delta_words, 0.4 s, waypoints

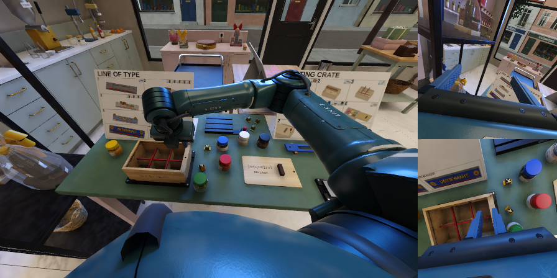R -95 352 321, 3 93 37, 100 0 -7, 21. L -448 -15 53, -41 7 91, 90 -8 42, 110. Base. Head -19 46. Camera 479, 0 72 70, 100 0 0

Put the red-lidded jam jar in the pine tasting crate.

R right 145 down 26 near 24 tipnear 4 ccw 1 open 40 L right 0 tipaway 0
